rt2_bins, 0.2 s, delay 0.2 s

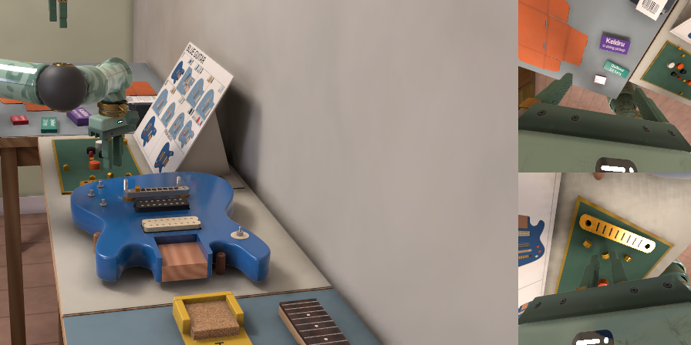R 480 -239 43, 0 0 -100, -89 -46 0, 21. L 490 320 292, 0 0 -100, 0 -100 0, 110. Base. Camera -8 -1820 627, 46 82 -34, 88 -47 7

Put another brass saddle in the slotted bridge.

0 128 128 128 128 128 128 206 128 128 128 128 128 128 0 128 128 128
